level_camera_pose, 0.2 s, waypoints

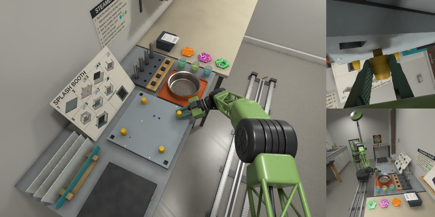R 93 891 522, -87 47 -14, 16 0 -99, 29. Base. Camera 938, 1 84 54, 100 -2 0
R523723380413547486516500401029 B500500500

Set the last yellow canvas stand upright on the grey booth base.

R523724380413547486516500401001
